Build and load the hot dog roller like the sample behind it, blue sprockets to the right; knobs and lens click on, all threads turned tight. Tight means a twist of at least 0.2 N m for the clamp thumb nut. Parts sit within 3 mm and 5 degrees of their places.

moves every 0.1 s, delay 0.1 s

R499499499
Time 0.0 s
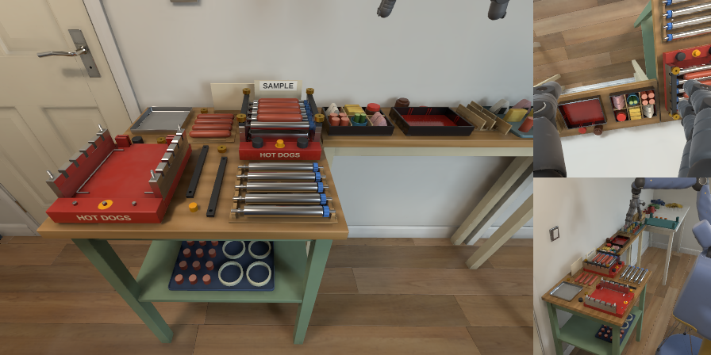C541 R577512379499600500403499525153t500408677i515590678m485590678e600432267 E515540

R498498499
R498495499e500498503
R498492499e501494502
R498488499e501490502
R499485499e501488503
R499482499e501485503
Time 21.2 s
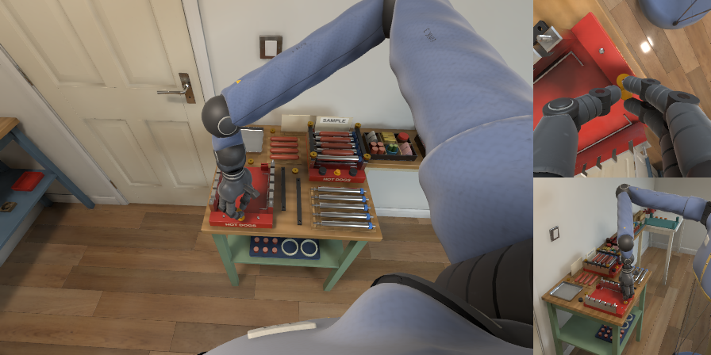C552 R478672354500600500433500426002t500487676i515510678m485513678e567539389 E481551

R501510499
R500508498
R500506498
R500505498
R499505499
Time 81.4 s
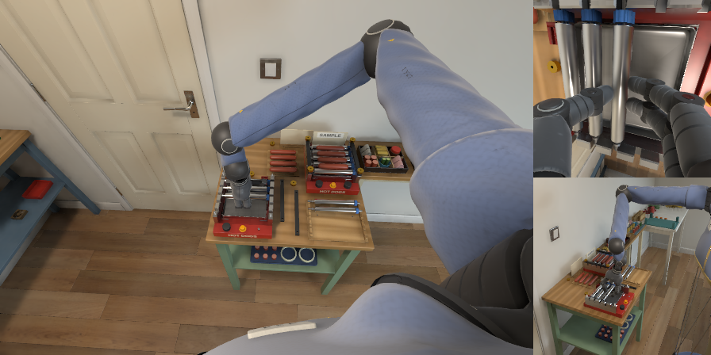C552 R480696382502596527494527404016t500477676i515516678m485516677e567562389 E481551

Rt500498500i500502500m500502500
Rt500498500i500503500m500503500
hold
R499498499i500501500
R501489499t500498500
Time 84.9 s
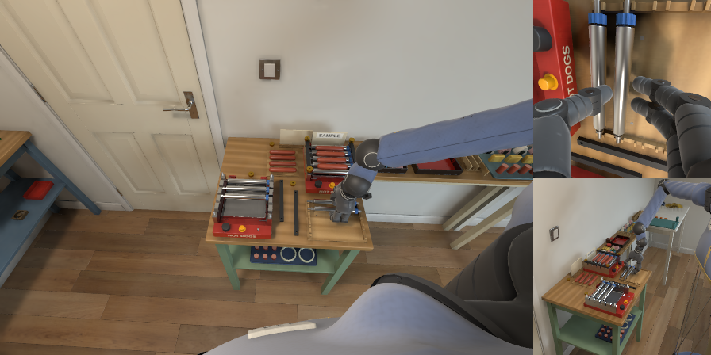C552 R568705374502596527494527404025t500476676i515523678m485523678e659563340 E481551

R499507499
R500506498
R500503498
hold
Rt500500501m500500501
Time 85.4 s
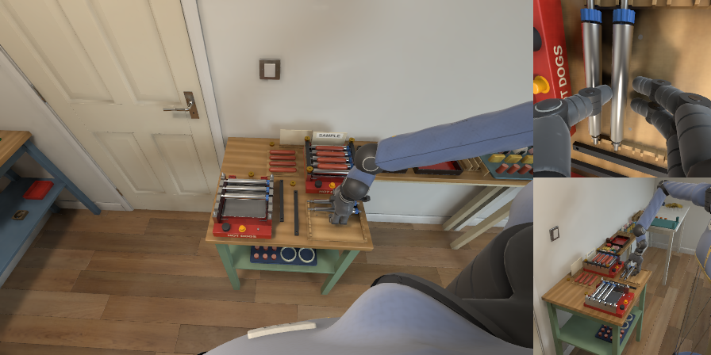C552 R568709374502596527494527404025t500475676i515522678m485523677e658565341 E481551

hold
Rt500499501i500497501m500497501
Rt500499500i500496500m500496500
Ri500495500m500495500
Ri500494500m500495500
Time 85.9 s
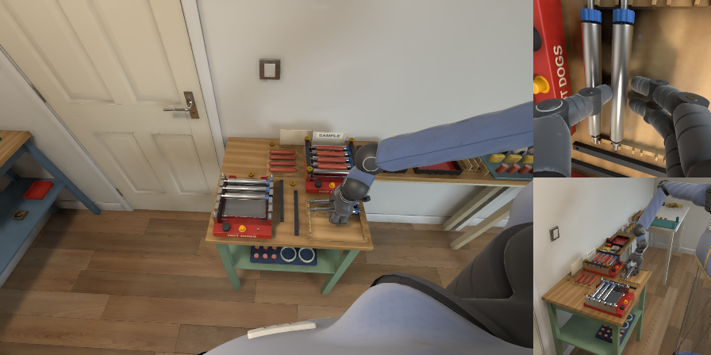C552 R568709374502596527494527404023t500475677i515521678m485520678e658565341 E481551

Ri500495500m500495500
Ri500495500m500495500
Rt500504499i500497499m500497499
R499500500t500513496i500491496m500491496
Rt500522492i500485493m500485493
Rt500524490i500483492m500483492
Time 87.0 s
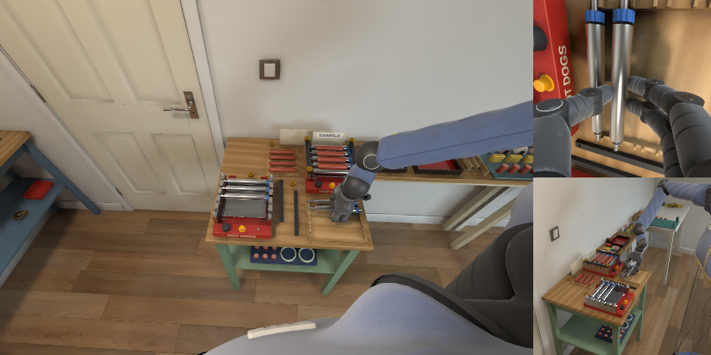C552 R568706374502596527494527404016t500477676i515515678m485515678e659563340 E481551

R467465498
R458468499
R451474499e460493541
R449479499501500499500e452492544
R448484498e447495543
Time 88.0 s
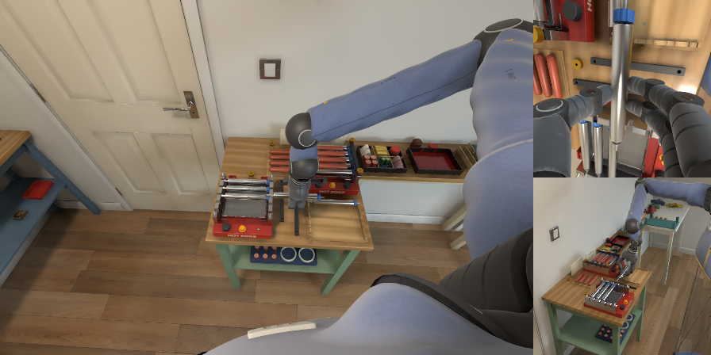C552 R523683374502596528494528404016t500477676i515515678m485515678e616556375 E481551

R447498498e443501522
R447499498e443503517
R447501497501500500500e445506515
R448503497e445504512
R456507497e449495509
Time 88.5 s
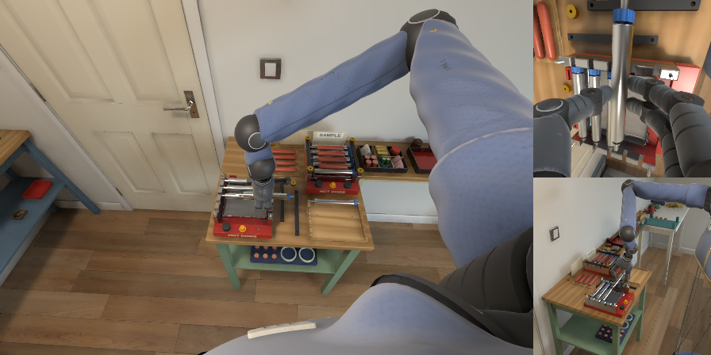C552 R495683373502596529494529405016t500477676i515515678m485515678e583557387 E481551

R464510497e456493506
R476509499e475499503
R488509498e491507501
R496505498e500506500
hold
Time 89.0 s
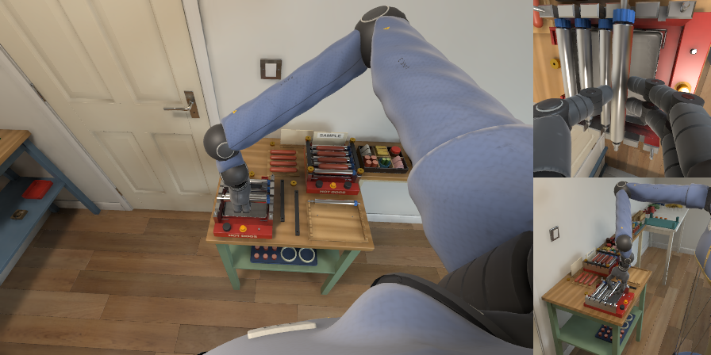C552 R480688373502596529494529405016t500477676i515515678m485515678e563556390 E481551

hold
hold
R498502498499500500500
R498507498497500500500
R499510499
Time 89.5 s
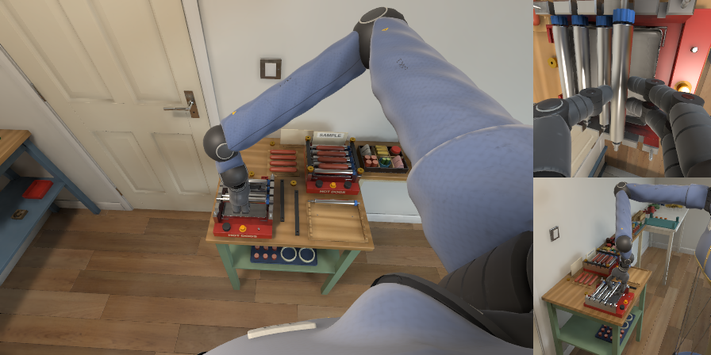C552 R479689373502596529494529405016t500477676i515515678m485515678e562556390 E481551

R499510499
R499510498
R499509498
hold
R500500499
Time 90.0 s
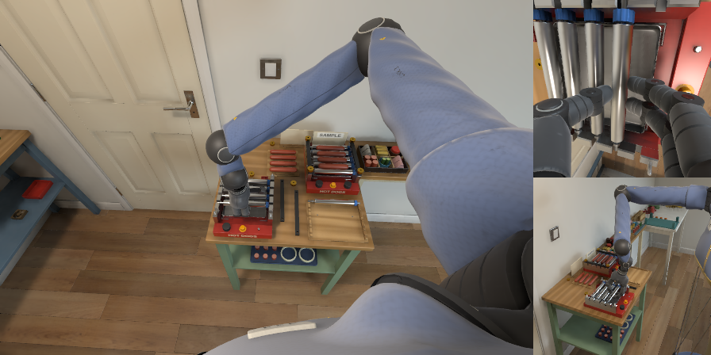C552 R479695373502596527494527404016t500477676i515515678m485515678e562561390 E481551

hold
hold
hold
Rt500522491i500483493
Rt500511496i500492497m500492497
Rt500499500i500500501m500501500
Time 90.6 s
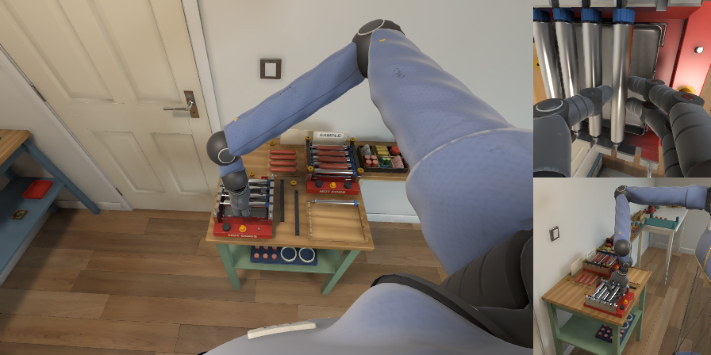C552 R479696373502596527494527404016t500477676i515515678m485515678e563562390 E481551

Rt500498500i500502500m500502500
Rt500497500i500502500m500502500
R499499499i500501499
hold
R500493499
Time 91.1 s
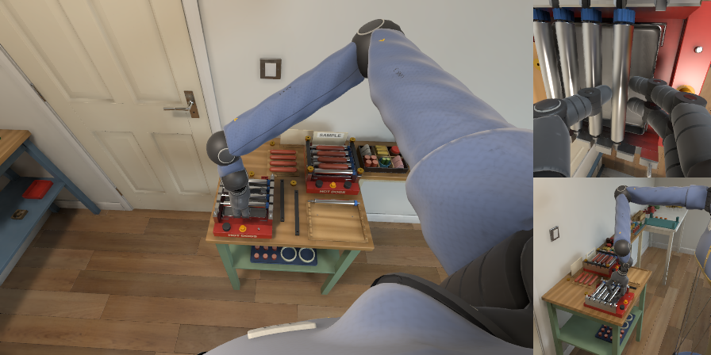C552 R479696373502596527494527404021t500475675i515518678m485518678e563562390 E481551

R501484499
R510478500i500502500m500502500
R523477501t500502501i500505500m500504500e528482497
R536481502m500504500e541484496
R545487504m500503500e553488492
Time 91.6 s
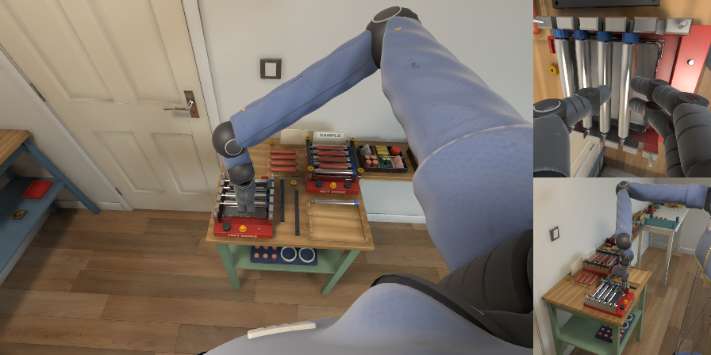C552 R486687374502596527494527404024t500475676i515521678m485520678e569555389 E481551

R550493505
R550494505
R551499504
R549500504500500499500e560500480
R550502505e560498477
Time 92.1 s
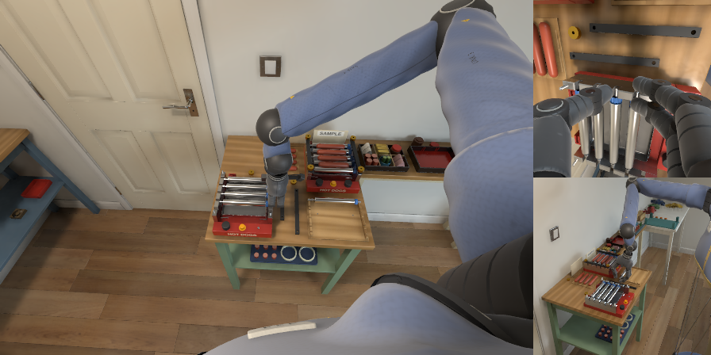C552 R512683376502596527494527404024t500476677i515523678m485523678e598550383 E481551

R550503505e560501471
R550506504e562504469
R550505504e561504465
R550506504e558503463
R549508504e556506460
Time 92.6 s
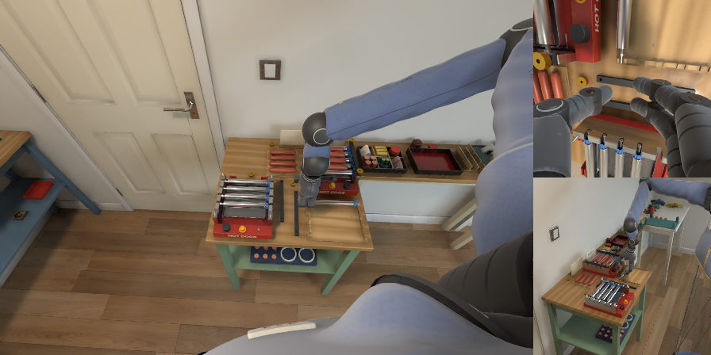C552 R536688379502596527494527404024t500476677i515523678m485523678e628553368 E481551

R547509504
R547511505500500500500e552514454
R542513504e544515457
R535514503e533510466
R523512502
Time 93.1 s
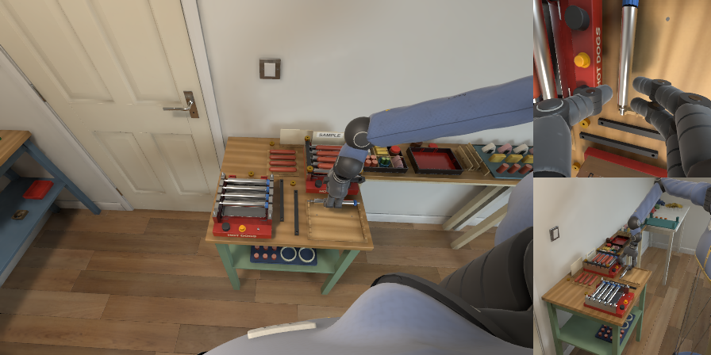C552 R563695382502596526494526404024t500476677i515523678m485523678e653558347 E481551

R513512500
R505507500
hold
hold
hold
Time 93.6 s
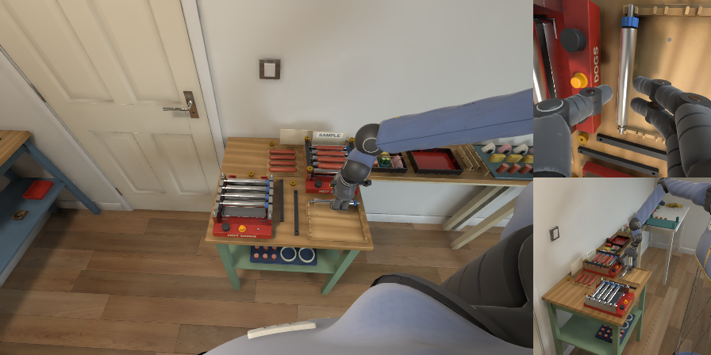C552 R568699383502596527494527404024t500476677i515523678m485523678e658559341 E481551

hold
hold
R498498499
hold
R498498499
hold
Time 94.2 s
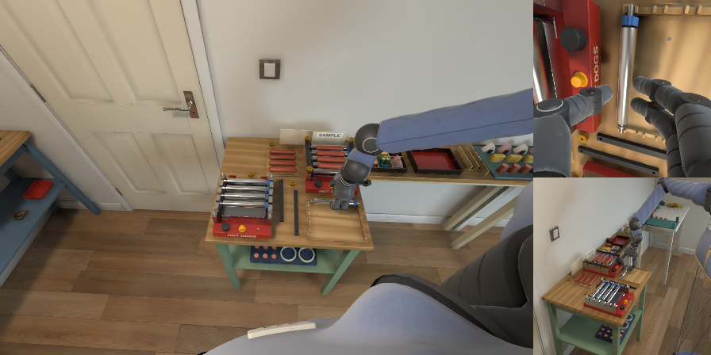C552 R568699383502596527494527404024t500476677i515523678m485523678e658559341 E481551

hold
R499500498
R500505499
R500511500
R500513500
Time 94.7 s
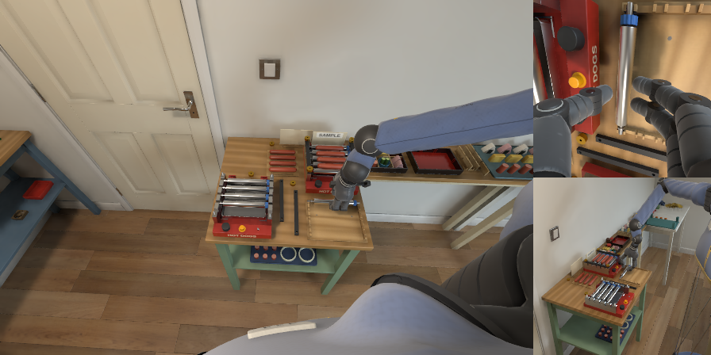C552 R568701383502596527494527404024t500476677i515523678m485523678e658560342 E481551

R500512499
R500510499
R500508499
R499507498
R499506498
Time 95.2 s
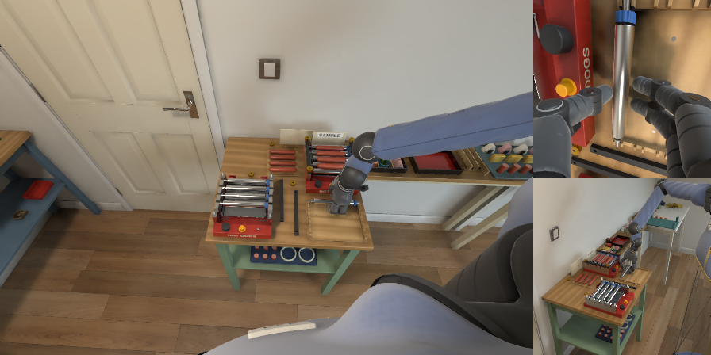C552 R568708384502596527494527404024t500476677i515523678m485523678e656563343 E481551

R499504498
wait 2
Rm500502501
Ri500497501m500498501
Ri500496501m500496501
hold
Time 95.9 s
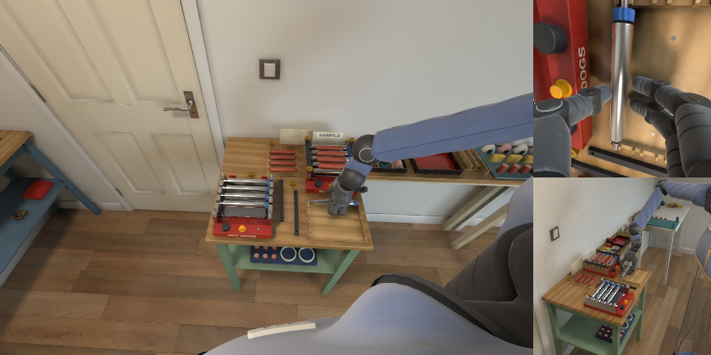C552 R568709383502596527494527404024t500475677i515522678m485521678e656564343 E481551

Ri500495500m500495500
Ri500495500m500495500
Ri500495500m500499500
Rt500506498i500497499m500497499
Rt500516494i500491496m500491496
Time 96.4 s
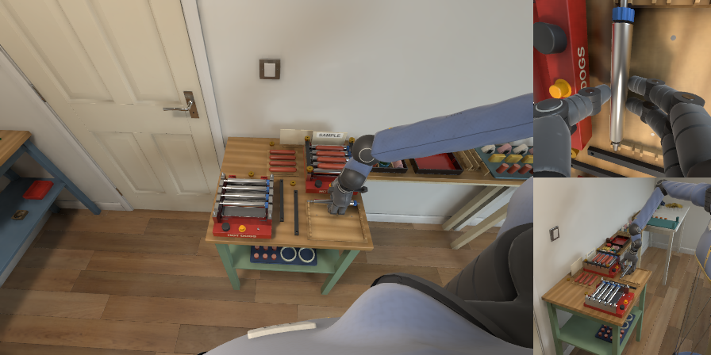C552 R568709383502596527494527404020t500474677i515516679m485516678e656564343 E481551

Rt500524490i500485493m500484493
Rt500525489i500483492m500482492
R499497499
R498488499t500524490e503494498
R495478498e504490498
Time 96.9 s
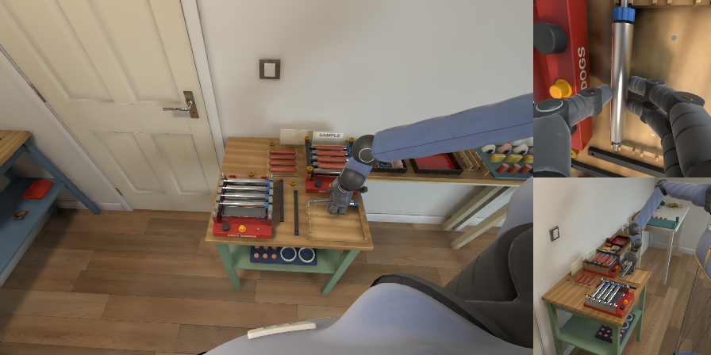C552 R568709383502596527494527404017t500477676i515515678m485515678e656564343 E481551

R485470495e499491503
R473468493e489491514
R460468491e476492526
R453471490501500499500e468493534
R450476489e461496537
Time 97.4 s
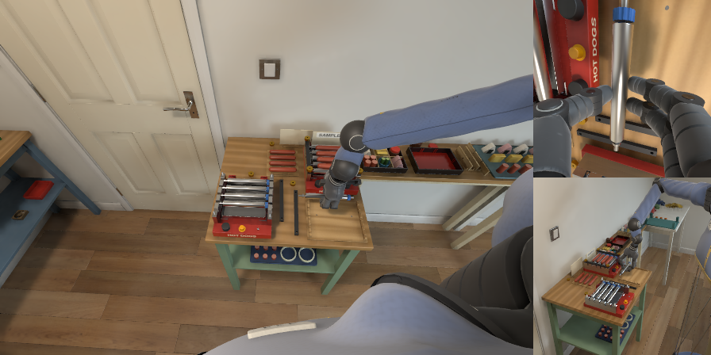C552 R555694381501596527494527404016t500477676i515515678m485515678e651559349 E481551

R449478489e456495538
R448480487500500500500e451494537
R448482487e448493536
R448484487501500500500e444495534
R447485487e439494531
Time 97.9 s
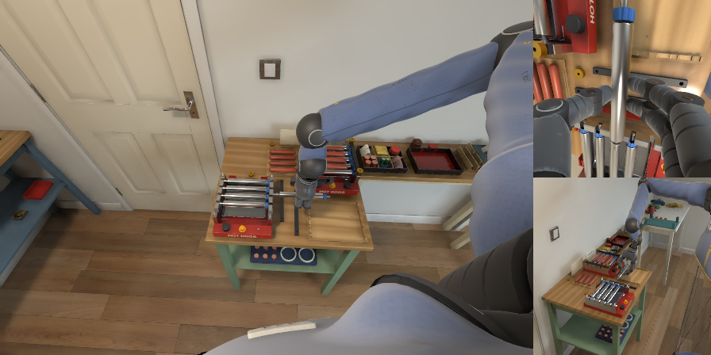C552 R532685375502596528494528404016t500477676i515515678m485515678e626556369 E481551

R447488487
R446489487
R446493487
R446495487501500500500e435499518
R447500487
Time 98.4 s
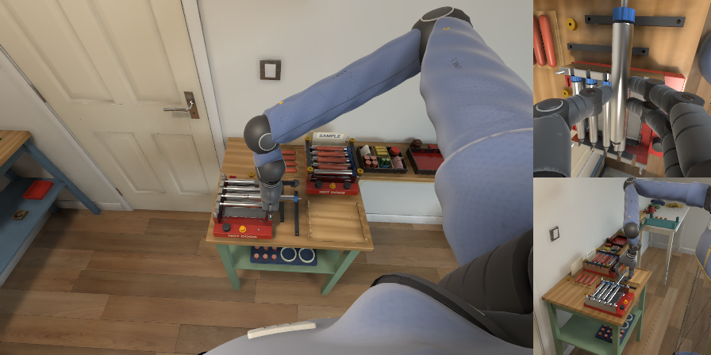C552 R504680369502596528494528404016t500477676i515515678m485515678e591555385 E481551

R449505487e439505509
R457512488501500500500e443498508
R468517491e448488505
R482517495e465486502
R492513497e485495500
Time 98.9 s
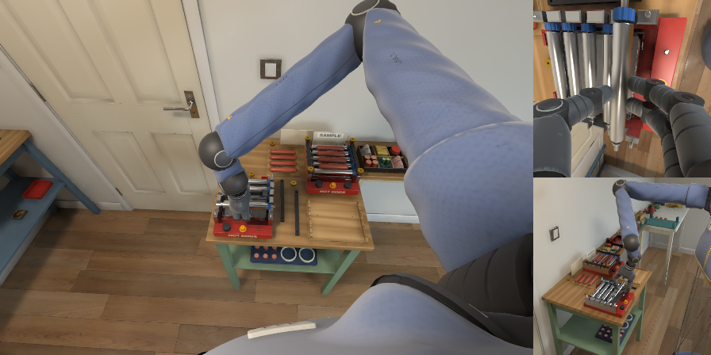C552 R481685364502595530494530405016t500477676i515515678m485515678e557552390 E481551

R499507498e500502501
hold
hold
hold
R497504498
